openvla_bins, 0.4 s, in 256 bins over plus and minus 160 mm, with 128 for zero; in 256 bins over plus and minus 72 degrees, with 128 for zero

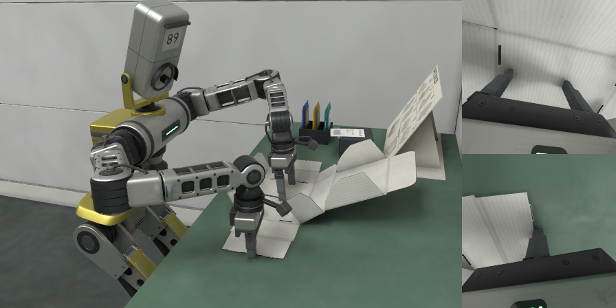R 48 232 1118, 5 93 37, -23 37 -90, 0. L 167 103 1407, 13 93 35, -35 38 -86, 100. Base. Camera 661, -4 -92 -39

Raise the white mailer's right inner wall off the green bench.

126 112 128 129 147 106 12 128 128 128 128 128 128 232 128 128 128
